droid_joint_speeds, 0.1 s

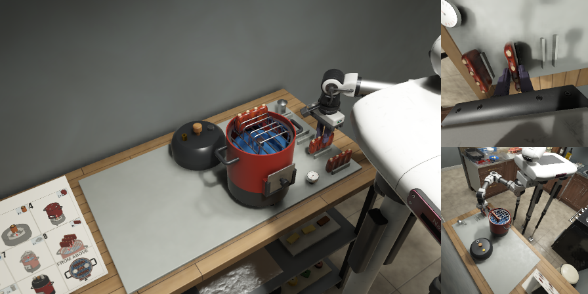R joints 67 93 -90 122 -88 89 -50, 651 -42 86, 0 -1 -100, 97 26 0, 20. Torso joints 680. Base. Camera -206 546 956, 71 -18 -68, -28 -96 -3

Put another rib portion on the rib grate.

[0.04, 0.24, 0.41, -0.01, 0.42, 0.22, -0.01, 0.84, 0.000, 0.000, 0.000, 0.00]
